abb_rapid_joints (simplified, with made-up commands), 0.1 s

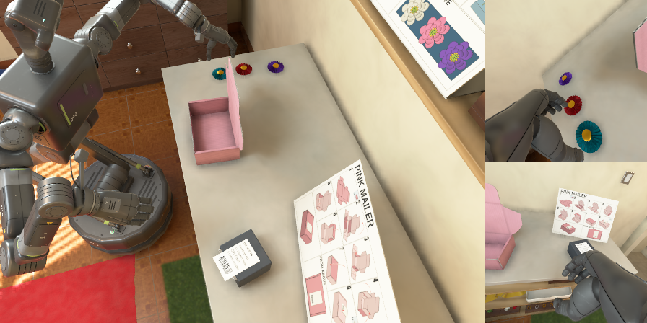R joints 62 54 -9 113 81 -99 41, 471 -272 1024, -4 42 -91, 99 11 1, 41, tips 15 19 124, 21 75 125, 4 75 125, -13 75 122, -27 77 109. L joints 34 91 -17 121 62 -79 64, 438 457 906, 0 0 -100, -85 -52 0, 80, tips 15 1 124, 21 -95 125, 4 -95 125, -13 -95 122, -28 -96 107. Torso joints 185. Base. Camera 859 -567 1878, -16 50 -85, 95 31 1
T_ROB_R: MoveAbsJ [62.1,53.6,-8.8,113.0,81.1,-99.1,41.0], v10, fine, tool0;
T_ROB_R: g_MoveTo 40.9;
T_ROB_R: Set_thumb [14.8,18.9,124.3];
T_ROB_R: Set_index [20.6,74.9,125.4];
T_ROB_R: Set_middle [3.9,74.7,125.3];
T_ROB_R: Set_ring [-12.7,75.3,121.8];
T_ROB_R: Set_little [-27.1,77.4,108.8];
T_ROB_L: MoveAbsJ [34.2,91.4,-17.0,120.8,62.5,-79.0,63.6], v10, fine, tool0;
T_ROB_L: g_MoveTo 80.3;
T_ROB_L: Set_thumb [14.9,0.7,124.4];
T_ROB_L: Set_index [21.1,-94.7,125.4];
T_ROB_L: Set_middle [3.9,-94.6,125.0];
T_ROB_L: Set_ring [-12.5,-95.1,121.8];
T_ROB_L: Set_little [-27.9,-95.6,106.8];
Set_torso [185.4];
Set_base [0.0,0.0,0.0];

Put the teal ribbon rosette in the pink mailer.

T_ROB_R: g_MoveTo 41.1;
T_ROB_R: Set_thumb [14.7,19.0,124.3];
T_ROB_R: Set_index [20.6,75.0,125.4];
T_ROB_R: Set_middle [3.9,74.4,125.5];
T_ROB_R: Set_ring [-12.6,75.0,121.7];
T_ROB_L: MoveAbsJ [32.3,93.1,-19.5,121.6,61.0,-75.0,66.1], v100, fine, tool0;
T_ROB_L: g_MoveTo 80.0;
T_ROB_L: Set_thumb [14.9,0.6,124.4];
T_ROB_L: Set_index [21.1,-94.1,125.3];
T_ROB_L: Set_middle [3.9,-94.8,125.0];
T_ROB_L: Set_ring [-12.5,-95.3,121.7];
T_ROB_L: Set_little [-27.8,-96.3,106.3];
Set_base [0.0,-0.2,0.0];
